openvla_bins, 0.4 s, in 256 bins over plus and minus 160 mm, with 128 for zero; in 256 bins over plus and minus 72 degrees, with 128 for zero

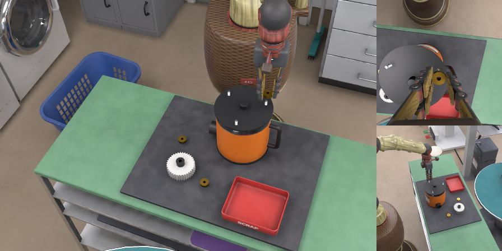R 236 -102 1363, 7 63 77, 97 14 -21, 25. Base. Camera 2124, -7 -63 -78

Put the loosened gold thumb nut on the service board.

187 113 124 133 172 182 31 128 128 128
